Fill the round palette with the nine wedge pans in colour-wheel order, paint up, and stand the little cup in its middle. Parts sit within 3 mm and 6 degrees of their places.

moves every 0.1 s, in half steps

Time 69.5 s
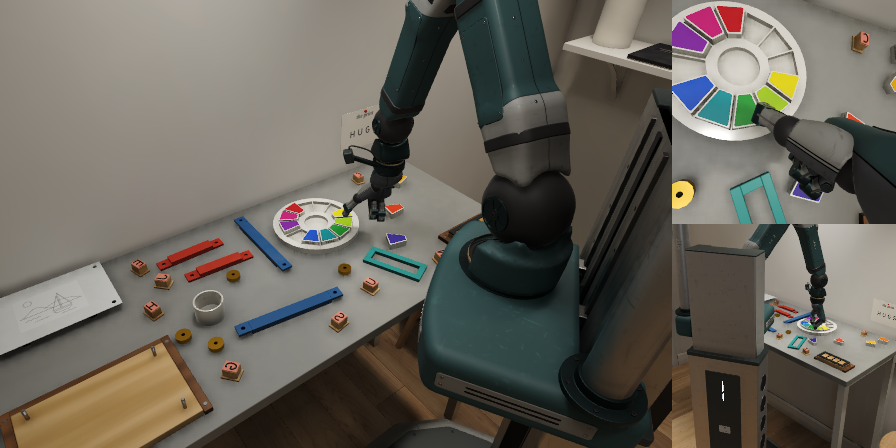C536 R524654453501580440499560580000t581574581i522542561m505541564e544516425

Rt503497500
Rt503497500
Rt503497500
Rt503497500
Rt503497500
R506500500t502497500
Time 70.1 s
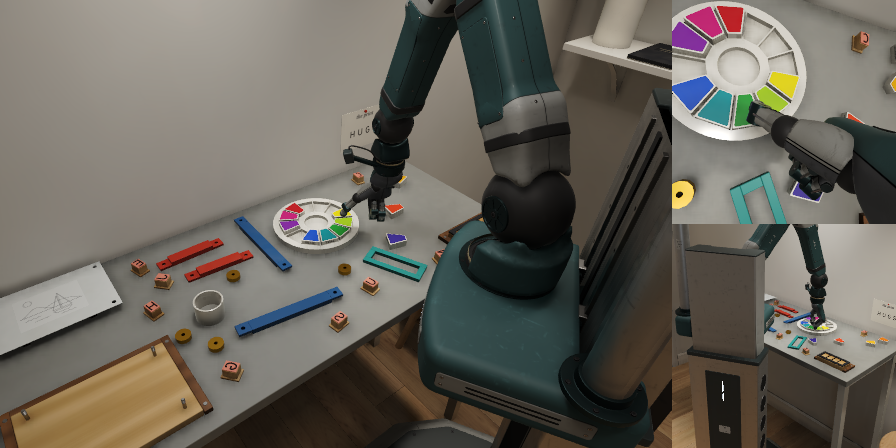C536 R524654453501580440499560580000t587569581i522542561m505541564e544516425

R535502498500498500500t502497500
R568504498500496500500t502497500
R591508497500496500500t502497500
R591512497500496500500t502497500
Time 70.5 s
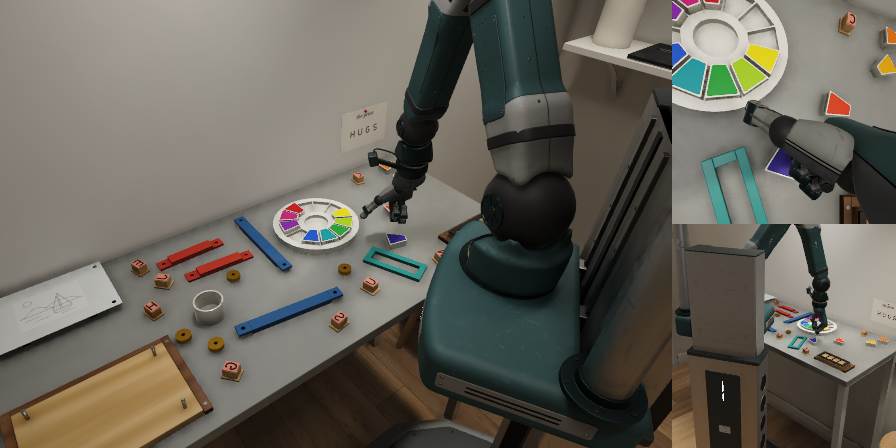C536 R539655453502580440498560580000t589566580i522542561m505541564e550515426

R570514497t502497500
R543512497t502497500
R518508498
R506502500
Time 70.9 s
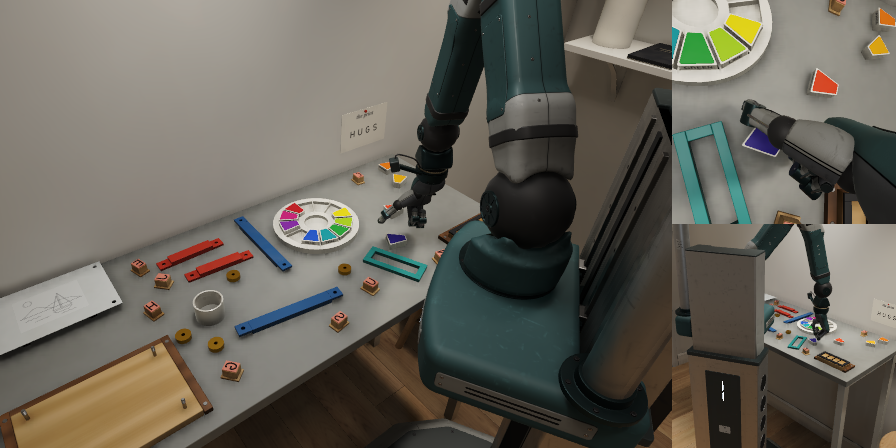C536 R547657452502580440497560580000t591563580i522542561m505541564e556516428

hold
hold
R500516492
R501532483
R501540483
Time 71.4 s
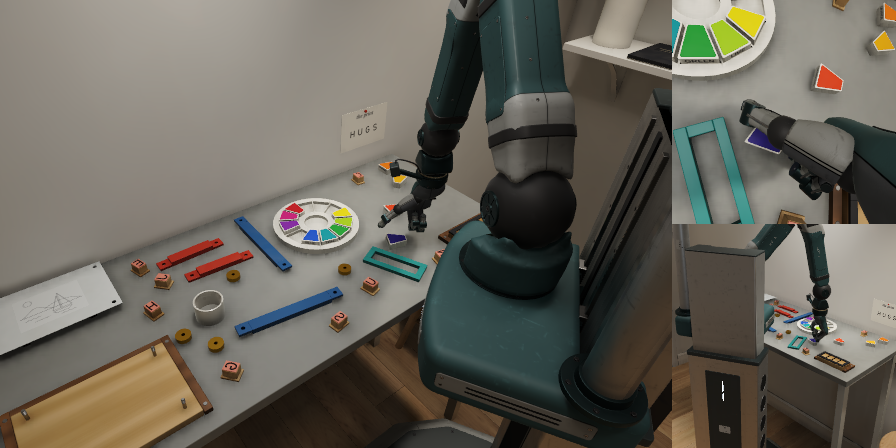C536 R547660451502580440497560580000t591563580i522542561m505541564e555517431

R501538489
R499530496
R500520500
R500512500
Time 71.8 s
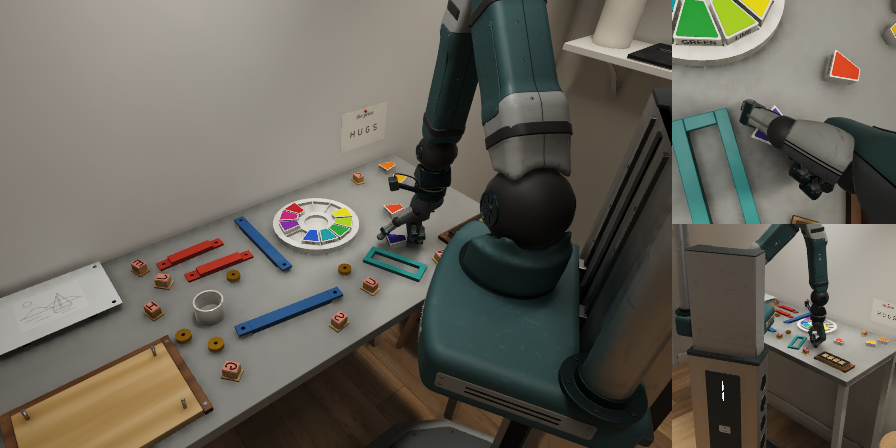C536 R547666450502580439497561580000t591563580i522542561m505541564e554522436

R500508500
hold
hold
hold
Rt494506502
